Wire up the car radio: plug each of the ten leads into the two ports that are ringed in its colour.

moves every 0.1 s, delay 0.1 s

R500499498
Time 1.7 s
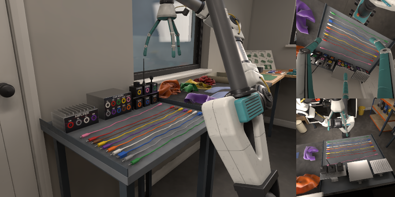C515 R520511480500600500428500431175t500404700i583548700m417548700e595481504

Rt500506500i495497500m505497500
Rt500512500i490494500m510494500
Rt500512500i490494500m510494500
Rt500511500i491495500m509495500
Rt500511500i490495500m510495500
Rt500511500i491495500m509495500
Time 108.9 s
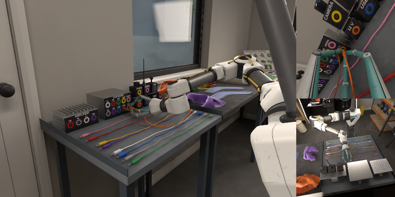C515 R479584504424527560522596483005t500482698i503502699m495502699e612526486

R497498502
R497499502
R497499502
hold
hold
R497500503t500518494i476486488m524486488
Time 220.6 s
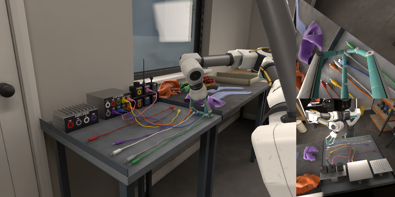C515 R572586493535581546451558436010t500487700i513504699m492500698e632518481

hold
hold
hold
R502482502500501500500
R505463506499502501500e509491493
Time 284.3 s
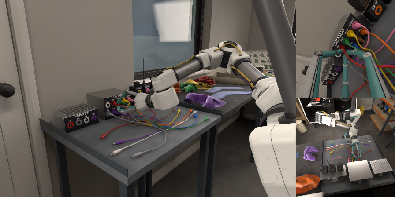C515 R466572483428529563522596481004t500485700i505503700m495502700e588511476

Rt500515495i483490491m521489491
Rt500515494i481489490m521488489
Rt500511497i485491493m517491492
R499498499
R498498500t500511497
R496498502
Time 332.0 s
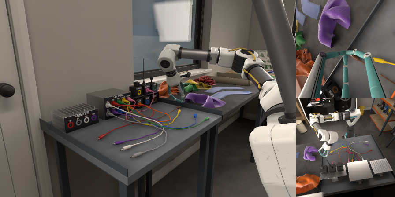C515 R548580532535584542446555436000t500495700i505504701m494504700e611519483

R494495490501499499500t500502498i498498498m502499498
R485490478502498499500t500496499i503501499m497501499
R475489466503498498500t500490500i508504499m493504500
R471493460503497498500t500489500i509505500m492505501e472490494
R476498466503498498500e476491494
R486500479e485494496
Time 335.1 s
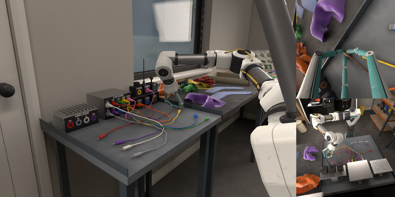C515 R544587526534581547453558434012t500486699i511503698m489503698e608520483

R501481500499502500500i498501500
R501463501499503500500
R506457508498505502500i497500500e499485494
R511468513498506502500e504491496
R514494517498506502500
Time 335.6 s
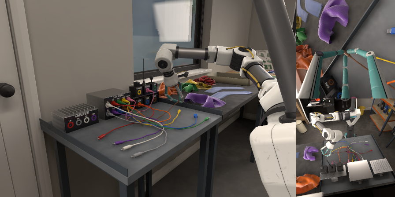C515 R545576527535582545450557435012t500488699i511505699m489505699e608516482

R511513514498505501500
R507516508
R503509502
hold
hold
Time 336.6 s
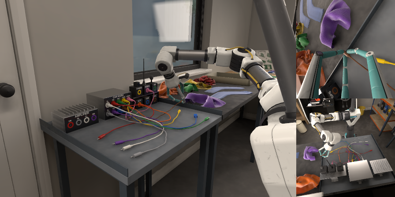C515 R548580531543575549451566443014t500485699i511505699m488505699e605517482

R496511494517500485500t500499500i502502500m498501500
R497509495517500486500m499501500
R498506496512500490500t500503499i501501500
Rt500505499
Rt500507498
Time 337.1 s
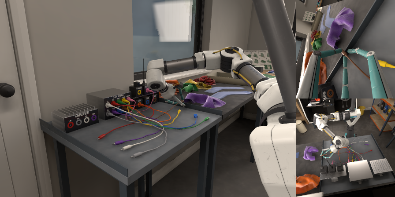C515 R548582531555555563464584459020t500480700i513507699m487506699e594517480

R500500499t500502499i498500500m502501500
Rt500501500i496499501m504500501
Rm503499501
Rt500501500i496498500m503498500
Ri495497500m504497500
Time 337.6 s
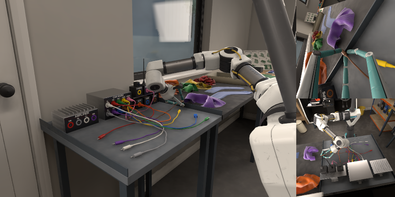C515 R547582531555555563464584459017t500479700i510506700m490506700e594517480

Ri495497500m505497500
Ri495497500
Rm505497500
Rt500506498i495497497m505497497
Rt500509497i491494495m509495495
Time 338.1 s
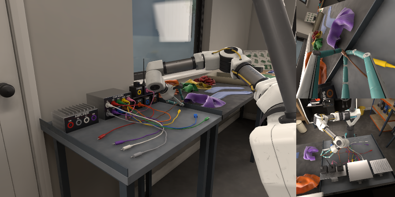C515 R547582531555555563464584459010t500478700i505503700m494503700e594517480

hold
R500499498501500498500
R500499498503500497500m508496497
R499496498504500496500
R499493498504500497500
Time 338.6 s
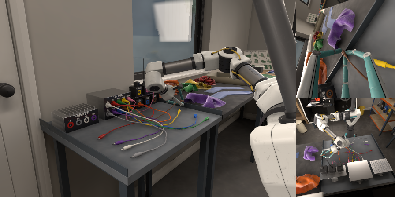C515 R548582531557552564466585460007t500480699i504502699m495502699e593517480

R500492498503500498500
hold
hold
hold
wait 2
R499495498501492499500
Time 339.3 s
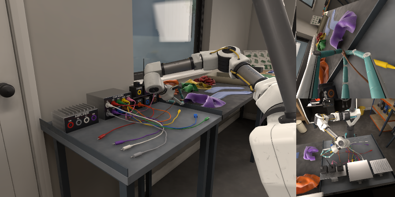C515 R548580531558549565468587463007t500481699i504502699m495502699e591516480

R498491497502484499500t500510497i487493494m513493494e517490499
R498486497502479498500t500513496i483491492m516491492e524486498
R497484497502478499500
R494484499502478499500
R491482500503478499500
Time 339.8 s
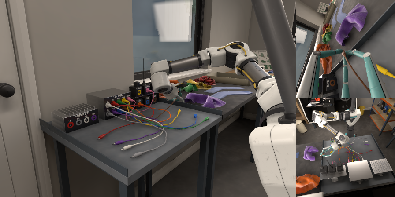C515 R545576531541546579479589459005t500482698i504502699m495502699e599512479

R489481500503477499500
R486483501503477499500e530501502
R484487503503477499500e532510506
R482490504503478500500e532518509
R481496505503478500500e533525511
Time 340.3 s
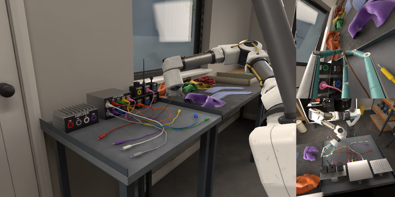C515 R538569533512542590495591458005t500482698i504502699m495502699e612510479

R481501506503477500500e534530511
R482505507503477501500e535533510
R484509507504477501500e536534508
R486514507503477501500e537530504
R488517507503477501500e539535503
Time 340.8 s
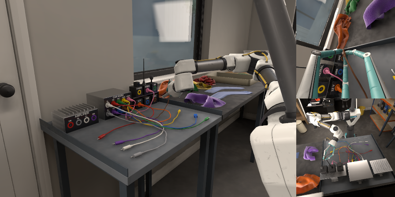C515 R527572537478538590509593463005t500482698i504502699m495502699e630524483

R491518506503477501500e542538501
R493517506503477502500
R496516506503477502500
R497515506503478502500
R497515506503481502500
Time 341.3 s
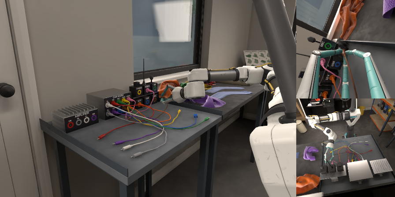C515 R522579540449534579518594472005t500482698i504502699m495502699e648538482

R497514505502484502500
R497509503
hold
R499499499500498500500
R499499499500499500500
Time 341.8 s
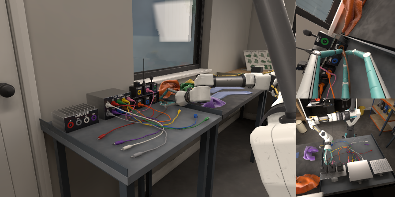C515 R520583541437531571521595476005t500482698i504502699m495502699e654543480

R500499499
R499499499
R495499503
R490500507
R488501509
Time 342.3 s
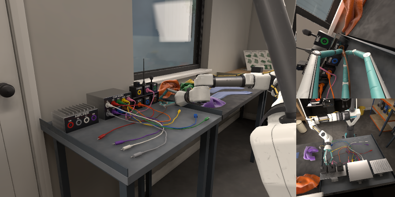C515 R519584542437531571521595476005t500482698i504502699m495502699e652542481

R490500507
R493498505
R495498504
R495499503
R496499502
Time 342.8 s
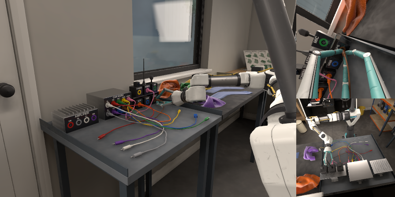C515 R515584545437532571521595476005t500482698i504502699m495502699e648541482

R497499502
R498499503
R498500503
R498500503t500512497
R499500503
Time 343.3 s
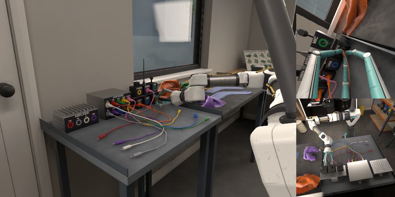C515 R514585546437531571521595476005t500482698i504502699m495502699e647541482

hold
R499500502
hold
hold
hold
R498500503t500518494i476486487m524486488
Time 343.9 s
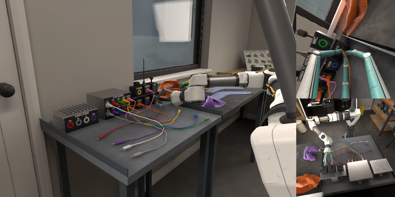C515 R514585546437531571520595476005t500483698i503502699m495503699e647541482

R496500504t500521493i473484485m527485486
R495500505m527484485
R494500505
R494501505
R494500505
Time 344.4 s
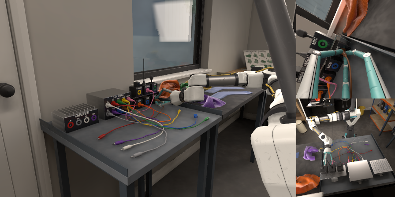C515 R513584547437531571520595476004t500484697i503502699m496503698e646541483

hold
hold
R496501503
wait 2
R498500501
R500500499
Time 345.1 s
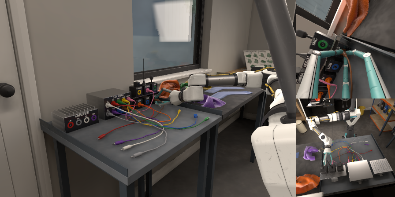C515 R513584548437531571520595477004t500484697i503503699m496503698e645541483

R501500498
R502500497
hold
Rm527484485
hold
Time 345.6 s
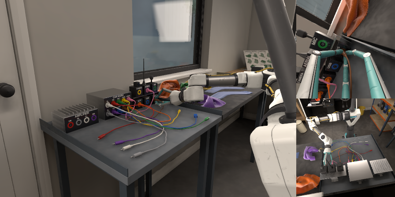C515 R513584548437531571520595477004t500484697i503502699m496503699e646541483

hold
Rt500510497i486492493m514492493
Rt500501500i500500501m500500501
Rt500499500i501500500m499500500
Rt500499500i501501500m499501500
R500499499t500499500i501501499m499501499
hold
R500496499
R500493498t500501499
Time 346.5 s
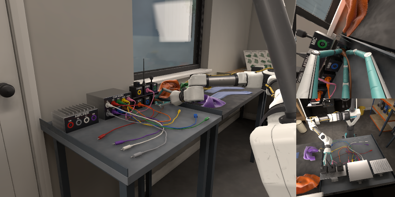C515 R514585547437531571521595476010t500480698i506504699m493504699e646541483

R500491498
hold
Rt500502501
Rt500503500i499498499m501497499
Rt500504500i498497499
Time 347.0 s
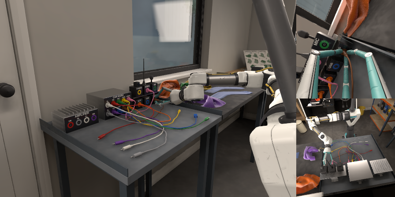C515 R514583547437532571521595476012t500482698i507506700m492507699e647541483

Rt500504500m502496499
R503490495500501500500t500504500i497496499m502495499
R507478491m503495499e506494497
R513467482498505498500i497495498m503494498
R519460471494510495500i494495497m506492497
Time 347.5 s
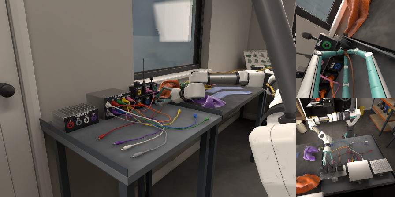C515 R515579546438532572521595476010t500488697i509504700m489506700e648540482

R523465461491515493500t500499500i501501499m499500499e497487499
R525471456489517492500t500497501i508506501m493506501e490486501
R528478452488518492500t500496501i509507501m493507501e487482501
R529484450488519493500t500497502i507505501m494505501e483484503
R529489448488519494500t500495502i505503501m495503501e479483503
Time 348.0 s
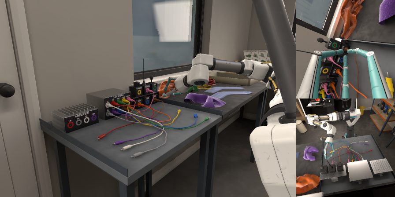C515 R527567530458547578522588458017t500485698i513507699m487507699e647534481

R529494448488519494500t500496501
R529498449487519495500
R529501448487519496500i501501500m499501500
R529504448487519497500
R528508449486519497500e481487501
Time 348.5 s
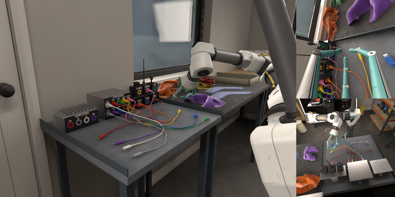C515 R541566508483563576513578438026t500480700i517510700m483510700e639526482

R528511451486519498500e483489500
R527514451486519498500e486491501
R526516455487518499500
R523518460488516500500
R517515470491513500500
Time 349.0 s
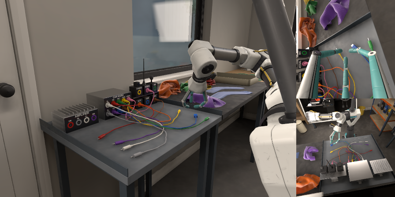C515 R556574485504578562494562422026t500480700i517510700m483510700e630520482

R510509482
hold
hold
R500499499499500500500
hold
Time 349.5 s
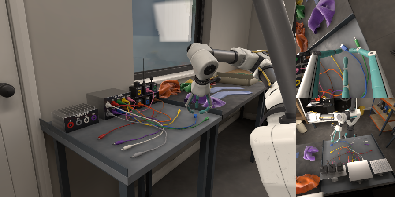C515 R559577481508581558489559420026t500480700i517510700m483510700e629521482

hold
R502502509500501500500
R503506519500502500500
R504511524500503500500
R503514521500503500500
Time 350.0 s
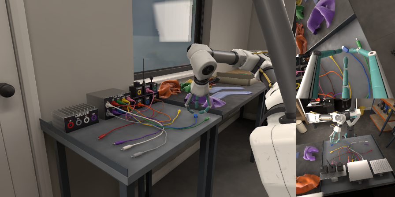C515 R559579486510582557487558419026t500480700i517510700m483510700e632524483

R501515512
R501515505
R500513500
R500511498
R500507498
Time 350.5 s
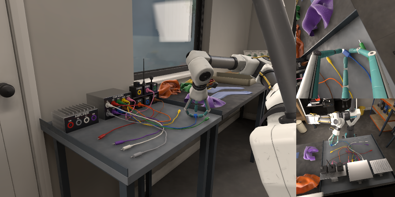C515 R560585489511581557486558420026t500480700i517509699m483509699e633528484

R500505498
R500505499
R500504500t500503500i498502501m502502501
Rt500505500i496501501m504501501
Rt500505500i496502501
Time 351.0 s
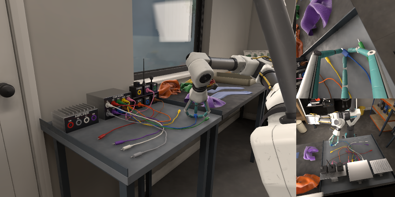C515 R560586489510581557486558420019t500483700i515505699m485505698e633528484

Rt500505500i496502501m504501501
Rt500501500i499504501m500504501
Rt500502499i496502500m503502500
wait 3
R501501507500504500500e500499499
R502501516500509500500
R503501528500514499500
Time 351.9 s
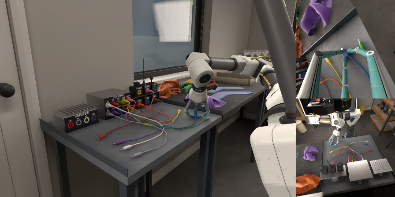C515 R560586490512581557484558420015t500486699i513504699m487504699e633527484

R503501535500518499500e496499501
R503501539500520500500e493493499
R503501538501520500500
R503501531501516500500
R503501522501511500500
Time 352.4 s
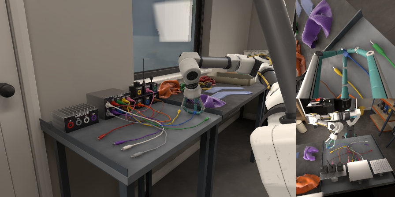C515 R562586503525581552466558426015t500486699i513504699m487504699e630525484

R502501512500506500500
hold
hold
Rm503502500
Ri496502499
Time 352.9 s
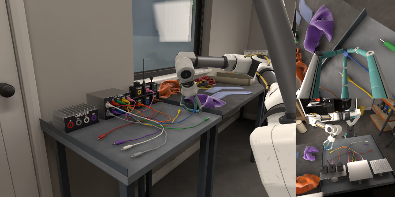C515 R563586509530581550458558430015t500486699i513504699m487505699e629525484

R500498500500501500500
R500482501500503500500
R501465503499505501500
R505459510498509502500t500501500i497500500m503500499e499483494
R510469516498511502500e502485494
R512494518498511502500
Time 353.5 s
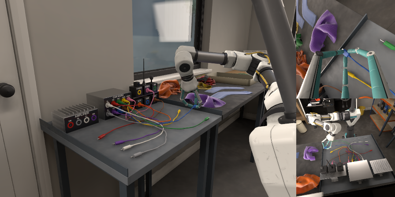C515 R564577511533583546453556432015t500487699i514507699m486507699e629521482

R511514514498509501500
R507517508499506501500
Ri497499499
hold
hold
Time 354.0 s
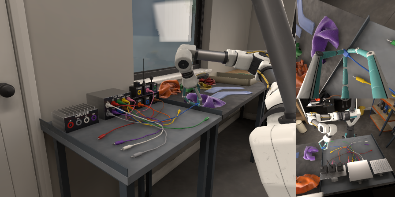C515 R567579516536584541445554437016t500487699i514506699m487506699e630522483

Ri497500499
Rm502500500
R500502498501500499500i498500500
R498504496504500496500i499500500m501500500
R496507494509499492500t500499500i501500500m499500500
R495509493512499489500t500499500i501501500m499501500e475489500
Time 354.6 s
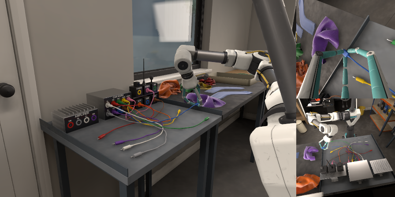C515 R567580515538582543446557439017t500486699i514506699m486506699e629522483

R495510493513499488500t500499500i502502500m498502500e471485498
R496509494513500488500t500501499i502502500m498502500e468482496
R497508495511500490500t500501499i503502500m498502500e472485496
R498505497508500493500m499501500
Rt500505499
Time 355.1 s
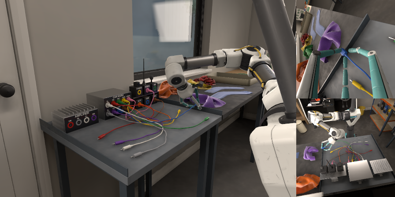C515 R566582514551564558458577452027t500478700i518509699m483509699e616514481

hold
Rt500501500i496499500m503499500
Ri495499500m504498500
Rm504498500
Rt500501500i495498500m504498500
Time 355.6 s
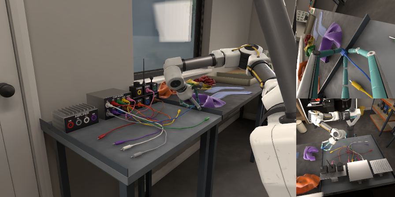C515 R566582514551563558459578453023t500477700i514508699m487507699e615514481

Ri496498500m504498500
Ri496497500m504498500
Ri496497500m504498500
Ri496497500m504498500
Ri496498500m504498500
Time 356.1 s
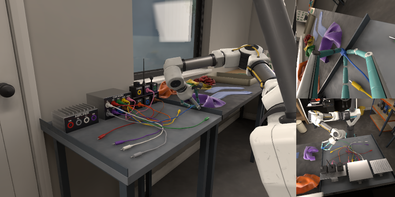C515 R566582514551563558459578453014t500476700i507504700m493504699e615514481

Ri495498500m504498500
Ri499500500m501500500
Rt500507498i495497497m505497498
R500500498500500499500t500508498i493496497m506497497
R500502498503500497500e492497499
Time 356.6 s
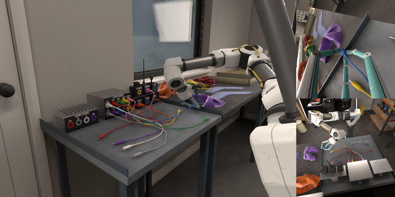C515 R566582514552563558459578453010t500477700i505502699m495502699e615514481

R499503498506500495500
R499504498508499493500e479492496
R500504498508499493500e478491495
R500503498508500493500i494498497e477490494
R500502499507500494500
